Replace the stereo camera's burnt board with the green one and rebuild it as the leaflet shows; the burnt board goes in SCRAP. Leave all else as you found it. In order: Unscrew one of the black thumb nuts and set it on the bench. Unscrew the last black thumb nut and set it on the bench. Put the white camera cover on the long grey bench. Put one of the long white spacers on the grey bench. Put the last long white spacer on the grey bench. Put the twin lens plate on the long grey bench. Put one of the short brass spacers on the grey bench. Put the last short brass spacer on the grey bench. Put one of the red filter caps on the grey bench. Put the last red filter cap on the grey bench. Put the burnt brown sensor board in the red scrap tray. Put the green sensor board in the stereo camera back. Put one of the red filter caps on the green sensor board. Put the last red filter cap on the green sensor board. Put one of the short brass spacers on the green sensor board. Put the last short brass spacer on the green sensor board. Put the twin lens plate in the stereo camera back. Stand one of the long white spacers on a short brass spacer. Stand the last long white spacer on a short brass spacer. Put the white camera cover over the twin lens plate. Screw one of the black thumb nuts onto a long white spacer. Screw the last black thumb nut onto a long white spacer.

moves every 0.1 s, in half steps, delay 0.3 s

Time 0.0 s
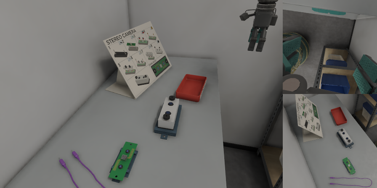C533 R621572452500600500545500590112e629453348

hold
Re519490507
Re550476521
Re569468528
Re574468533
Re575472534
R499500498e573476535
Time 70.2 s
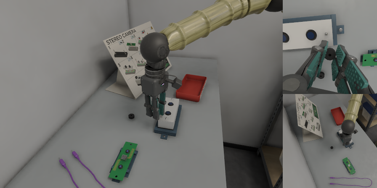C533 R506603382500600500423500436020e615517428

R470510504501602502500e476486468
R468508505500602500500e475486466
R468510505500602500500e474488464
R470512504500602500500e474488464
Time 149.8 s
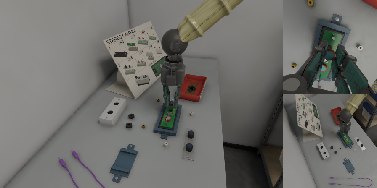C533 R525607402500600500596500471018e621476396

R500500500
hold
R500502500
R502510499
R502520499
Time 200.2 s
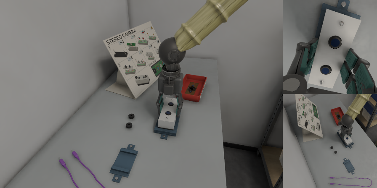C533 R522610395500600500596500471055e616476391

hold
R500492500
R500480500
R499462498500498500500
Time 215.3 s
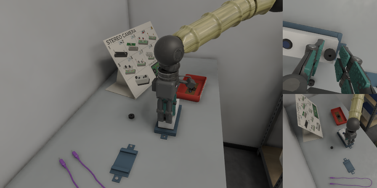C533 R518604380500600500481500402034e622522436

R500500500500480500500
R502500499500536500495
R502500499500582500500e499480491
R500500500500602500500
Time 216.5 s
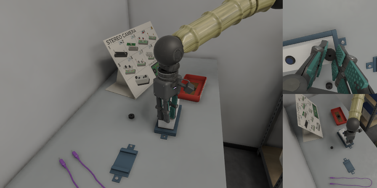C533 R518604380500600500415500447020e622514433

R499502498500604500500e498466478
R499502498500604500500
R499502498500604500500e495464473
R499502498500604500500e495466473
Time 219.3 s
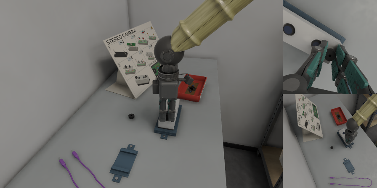C533 R518605380500600500492500400020e608470356

hold
R500500500500500500500
hold
hold
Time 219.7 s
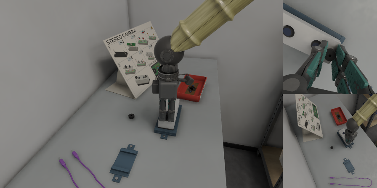C533 R518605380500600500491500400020e608470356

hold
R501500497502454499515
R501502497502410499500e514504566
R500502500499396498500
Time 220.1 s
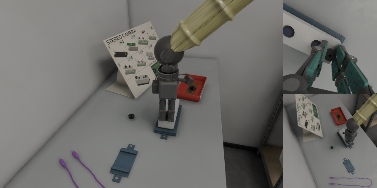C533 R518605380500600500491500400020e608470356

R501500502499396498500
R499498498500396500500e519514582
R499498498498396501500
R501500502498396501500
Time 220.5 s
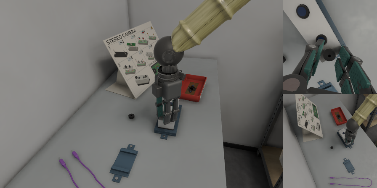C533 R518605380501600500560500420035e611471371

R500500500500398500500e515526575
R498498497500398500500
R500500500500396500500e513534572
R501502502500396500500
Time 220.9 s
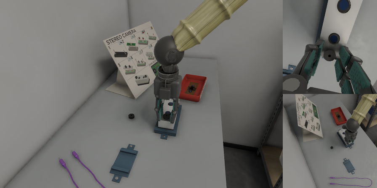C533 R518605380500600500599500487035e615476389

R500500500500398500500e512538565
R501500497500398500500
R500500500500396500500e509542558
R500500500500396500500
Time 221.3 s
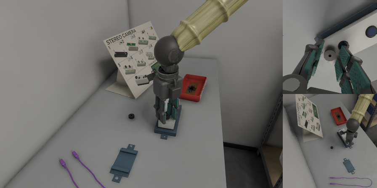C533 R518605380500600500579500561035e618483404

R500500500500398500500e507544550
R501500497502398499500
R500500500500396500500e504542542
R499500498500396500500e504546542
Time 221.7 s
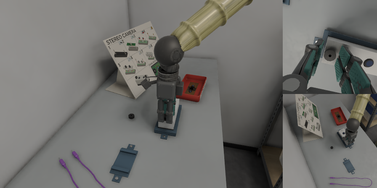C533 R518605380500600500512500599035e620492415

R500500500500398500500
R502500499500398500500e503540531
R502500499500396500500
R500500500500396500500e501538525
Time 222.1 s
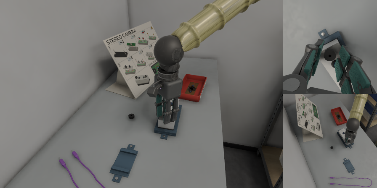C533 R518605380500600500438500578035e621501424

R500500500502396499500
R499500498502396499500e499536522
R501500497500398500500
R500500500500398500500e502532520
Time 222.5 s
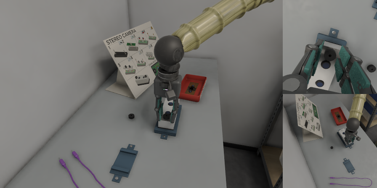C533 R518605380500600500401500510035e622509429

R500500500500396500500
R500500500500396500500e500532516
R500500500500396500500
R500500500500396500500e498530513
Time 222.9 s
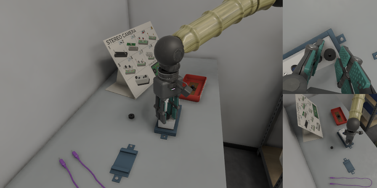C533 R518605380500600500423500437035e622516434

R499500498502396499500
R500502500502398499500e497530511
R502500499500404500482
R500500500499436498500
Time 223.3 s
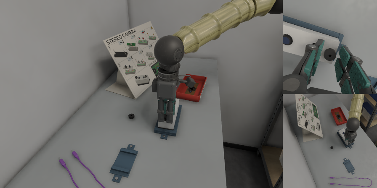C533 R518605380500600500491500400035e622522437

R500500500500480500500
R499500498500536500500e502494499
R502500499500582500500
R502500499500602500494e499478491
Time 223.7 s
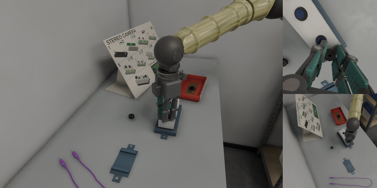C533 R518605380500600500537500407021e622526438

R499500498500604500500
R499500498500604500500e500476488
R499502498500604500500
R500502500500604500500e501472486
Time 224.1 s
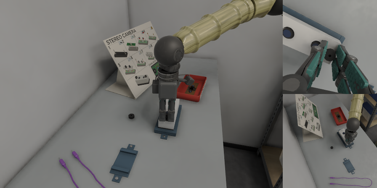C533 R518605380500600500469500405021e622521436

R500502500500604500500
R500502500500604500500e501470486
R501502497500606500500
R501502497500604500500e499470482
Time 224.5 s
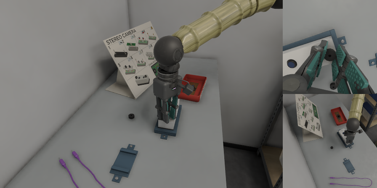C533 R518605380500600500410500456021e622515433

R501502497501604502500
R500502500500604500500e500466477
R499502498500604500500
R499502498500604500500e497464472
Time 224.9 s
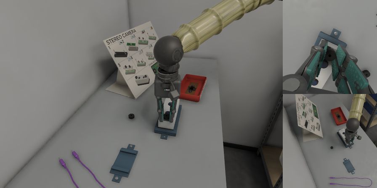C533 R518605380500600500406500533021e621507428

R501502497500604500500
R501502497500604500500e495462465
R501502497502604499500e494464464
R501502497502604499500
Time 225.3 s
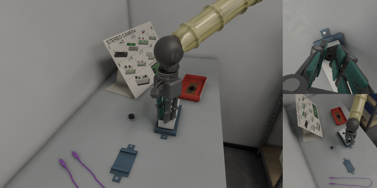C533 R518605380500600499458500591021e621499422

R501502497500604500500e491458454
R501502497500604500500
R499502498500604500500e488460446
R501502497500604500500
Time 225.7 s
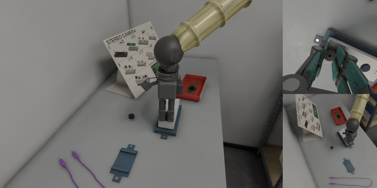C533 R518605380500600500535500594021e620491413

R501502497500604500500e487462440
R501502497502604499500
R499502498502604499500e484468430
R499502498499604498500
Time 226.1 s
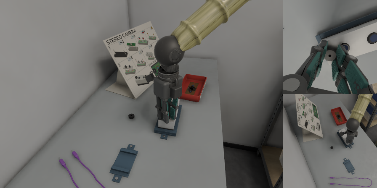C533 R518605380500600500592501540020e618482401

R499502498500604500500
R501502497502604499500e480474421
R500502496502604499500
R501502497499604498500e479484419
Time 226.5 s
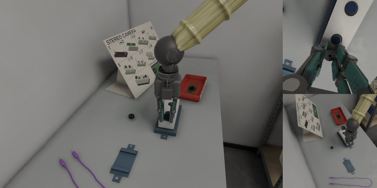C533 R518605380500600499593500462020e615475386

R501502497499604498500e480488421
R501502497501604497500e479492419
R501502497502596499500
R499502498502560499500
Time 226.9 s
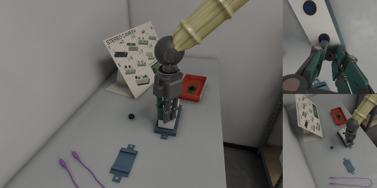C533 R518605380500600499538500407020e611471369

hold
hold
hold
R500500500500500500500
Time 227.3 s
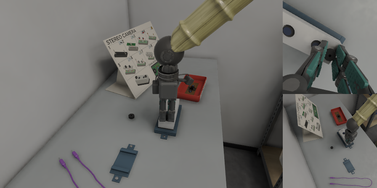C533 R518605380500600500492500400020e608470358

hold
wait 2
R501500497500452500514
R501502497500408500500e515504568
R499502498500394500500
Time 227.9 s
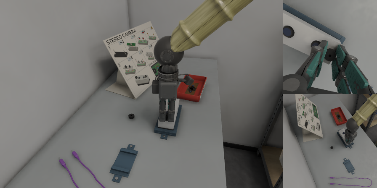C533 R518605380500600500491500400020e608470358

R500502500500394500500e519514585
R499500498500394500500
R500500500500394500500e519522585
R500500500499394498500
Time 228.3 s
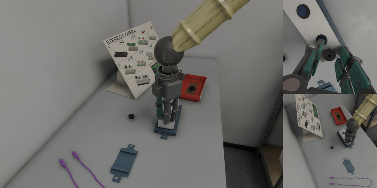C533 R518605380500600501561500421034e612471373

R500500500499394498500
R500500500498394501500e516532577
R500500500498394501500
R500500500500394500500e513538572
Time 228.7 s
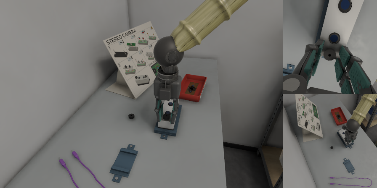C533 R518605380501600501600500490034e615477390

R499500498500394500500
R500500500500396500500e510542559
R500500500500396500500
R500500500500394500500e508544551
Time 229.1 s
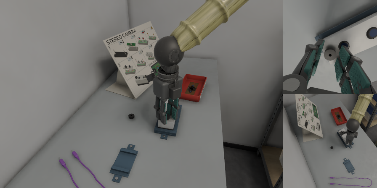C533 R518605380500600500575500566034e618485406

R499500498500394500500
R502502499500394500500e505546546
R500500500500394500500
R500500500500394500500e504542537
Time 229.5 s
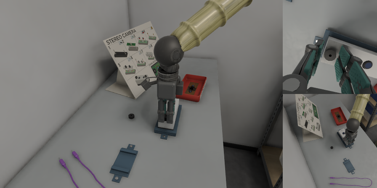C533 R518605380500600500504500600034e620494417

R501500497502394499500
R500500500502394499500e503542531
R500500500500394500500
R500500500500394500500e504536526
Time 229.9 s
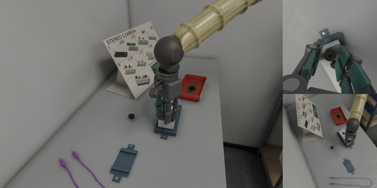C533 R518605380500600500430500572034e621503425

R500500500500394500500
R501500497499394498500e501536521
R500500500500396500500
R500502500500396500500e501532518
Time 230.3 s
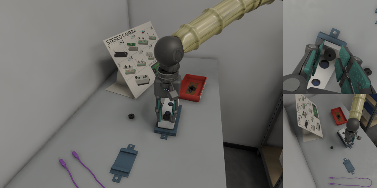C533 R518605380500600500400500499034e622511431

R499500498500398500500
R500502500500400500500e500532516
R500500500500400500500
R502502499500398500500e501528513
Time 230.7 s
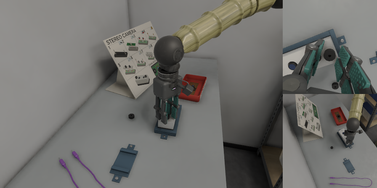C533 R518605380500600500431500428034e622518434

R499500498500400500479
R500500500500428500500e501520509
R500500500500466500500
R502500499500518500500
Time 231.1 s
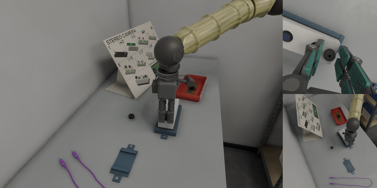C533 R518605380500600500500500400034e622524437

R499500498500570500500e500484493
R499500498500598500500
R500500500500604500490e500474488
R499500498500604500500
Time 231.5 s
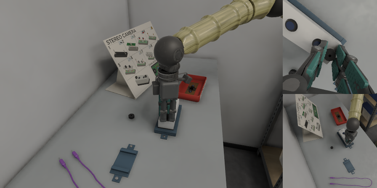C533 R518605380500600500490500400021e622523437

R499500498500604500500e499474487
R501502497500604500500
R502502499500602500500e498472485
R502502499500602500500
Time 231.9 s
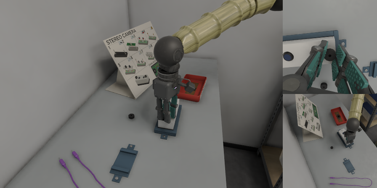C533 R518605380500600500422500437020e622517434

R499502498500604500500e498470480
R499502498500604500500
R499502498500604500500e498468478
R499502498500604500500
